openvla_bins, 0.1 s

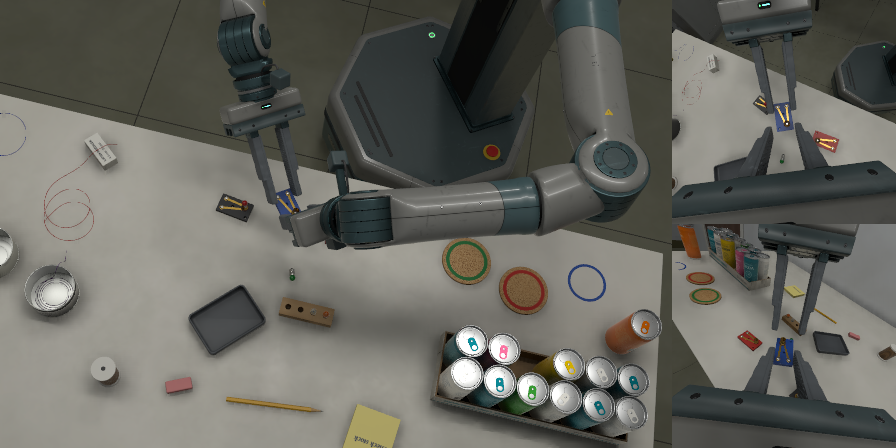R -89 -54 1328, 23 93 30, -87 33 -38, 34. L -60 -12 1291, -39 -2 92, 87 -32 36, 41. Camera 1305, 10 -38 -92

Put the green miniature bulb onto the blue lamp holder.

128 128 128 128 128 128 0 126 138 125 132 137 138 66
